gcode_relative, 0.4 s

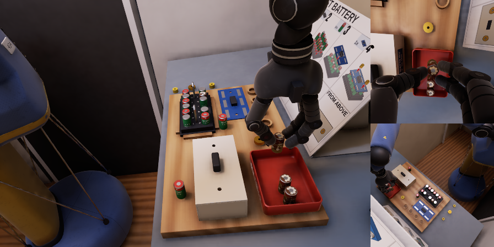R 600 -778 132, 0 1 -100, 87 -49 0, 15, tips 0 -20 176, 15 19 178, -15 17 177. Base. Camera 286 -1038 515, 30 71 -64, 86 -50 -15

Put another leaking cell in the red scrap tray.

G91 G1 X0.3 Y1.6 Z-6.1 A-0.1 B0.0 C0.0 S0.2
